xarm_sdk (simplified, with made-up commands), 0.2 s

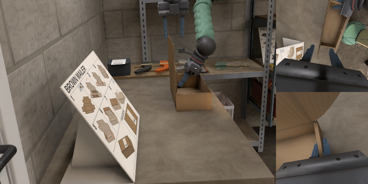R 674 -181 25, 58 -1 -82, -2 -100 0, 9. L 719 17 289, 0 0 -100, -100 2 0, 50. Base. Camera 837 1195 463, 3 -95 -32, -100 -1 -6
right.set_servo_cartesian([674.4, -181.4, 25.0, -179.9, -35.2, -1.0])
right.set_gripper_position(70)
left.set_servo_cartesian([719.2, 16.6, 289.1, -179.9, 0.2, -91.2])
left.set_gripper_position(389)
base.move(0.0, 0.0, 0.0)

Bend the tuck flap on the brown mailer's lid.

right.set_servo_cartesian([674.3, -182.1, 22.7, -180.0, -35.9, -1.0])
right.set_gripper_position(0)
left.set_servo_cartesian([719.3, 17.4, 288.8, -179.9, 0.2, -91.2])
base.move(-0.1, 0.1, 0.0)
